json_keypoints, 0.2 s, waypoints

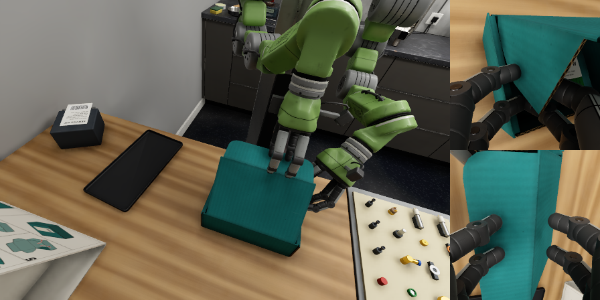R 558 -1 1091, 25 1 -97, 97 6 25, 43, tips 19 -29 146, 18 30 146, -18 30 146, -18 -30 146. L 559 82 985, 51 -44 -74, -24 -90 37, 0, tips 18 4 145, 18 -11 145, -18 -5 146, -18 5 146. Base. Camera 879 -53 1427, -67 -15 -73, -30 95 9
{"right": {"points": [528.2, -2.3, 1207.5, 527.7, -2.3, 1083.4, 588.6, 1.2, 1099.2], "thumb": [18.6, -28.8, 146.0], "index": [18.4, 30.2, 146.5], "middle": [-18.4, 30.2, 146.5], "ring": [-18.4, -29.7, 146.0]}, "left": {"points": [498.4, 134.9, 1073.8, 557.0, 73.0, 988.8, 561.9, 90.9, 981.4], "thumb": [18.5, 3.7, 145.1], "index": [18.4, -11.3, 145.0], "middle": [-18.4, -4.7, 146.1], "ring": [-18.4, 4.8, 146.1]}, "base": [0.0, 0.0, 0.000]}

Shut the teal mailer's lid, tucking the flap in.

{"right": {"points": [528.6, -2.1, 1205.4, 527.2, -2.2, 1081.1, 590.3, 1.5, 1097.5], "thumb": [19.1, -31.5, 147.2], "index": [18.4, 30.6, 146.7], "middle": [-18.4, 30.5, 146.3], "ring": [-18.4, -30.1, 146.3]}, "left": {"points": [499.9, 136.6, 1071.8, 557.1, 72.6, 987.3, 562.0, 90.4, 979.6], "thumb": [18.5, -8.3, 139.1], "index": [17.4, 3.7, 139.0], "middle": [-18.4, 13.3, 137.1], "ring": [-18.4, -13.2, 137.1]}, "base": [-0.2, 0.1, 0.000]}
